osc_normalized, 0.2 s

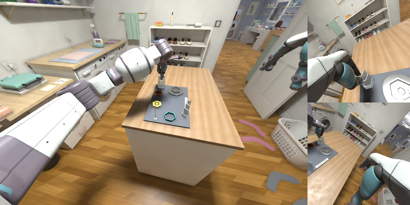R 647 -377 305, 0 0 -100, 100 0 0, 119, tips 21 -14 152, 30 130 154, 6 130 155. L 945 69 109, 6 0 -100, -96 -28 -6, 0, tips 22 -50 153, 25 -68 154, 8 -54 91. Camera 238 13 472, 74 12 -66, 16 -99 0

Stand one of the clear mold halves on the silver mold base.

[0.000, 0.000, 0.000, 0.000, 0.000, 0.000, -1.00, 0.000, 0.000, 0.000, 0.000, 0.000, 0.000, 0.000, 0.000, 0.000, 0.001, 0.000, 0.043, 0.000, 0.000, 0.000, 1.00, -0.006, -0.009, -0.004, 0.000, 0.013, -0.004, 0.000, -0.005, -0.012]
